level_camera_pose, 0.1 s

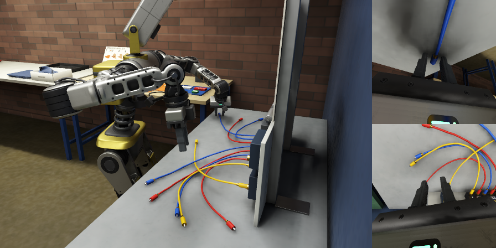R -12 362 753, 13 99 -2, 16 -1 99, 29. L 183 553 1543, 3 87 50, -100 0 6, 28. Base. Camera 569, -1 37 93, 100 1 0
R497591438513599498516499599029 L546638636503587550400500506028 B500500500

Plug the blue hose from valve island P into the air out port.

L546638636503587550400500506000
